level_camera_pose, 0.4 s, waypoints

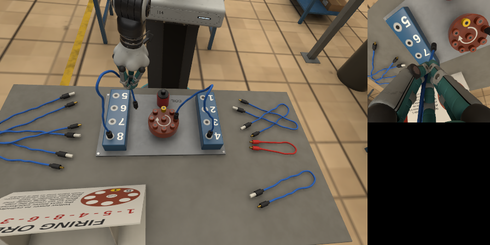R -113 503 465, -9 99 -5, 19 -3 -98, 1, tips 0 -6 148, 10 -2 151, 3 6 150, -6 11 149, -10 -6 152. Base. Camera 1537, 10 84 54, 99 -12 0
R472626366491599495519497402001t500500500i500500500m500500500r500500500l500500500 B500500500

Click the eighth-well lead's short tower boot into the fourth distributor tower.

R460627368493599491561497421002t500512493i477506488m489483489r509484489l522510488
